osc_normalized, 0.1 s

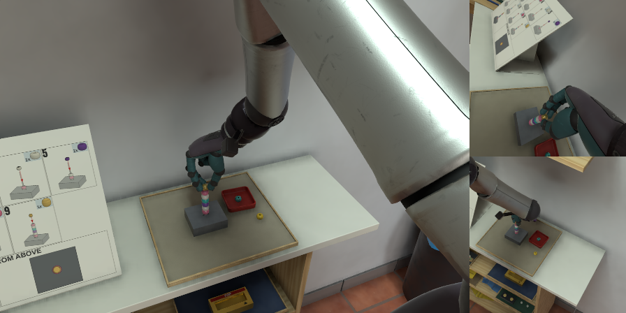R 617 -63 118, 0 1 -100, 82 57 1, 6, tips 13 36 124, 25 55 126, 6 57 125, -10 41 59, -22 40 54. Camera 70 244 630, 67 -47 -57, -56 -83 2

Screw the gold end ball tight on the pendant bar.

[0.000, 0.002, 0.002, 0.000, 0.005, -0.321, 1.00, 0.007, -0.005, 0.005, 0.000, 0.000, 0.000, 0.000, 0.006, 0.001, 0.000, 0.000, 0.000, 0.000, 0.000, 0.000]
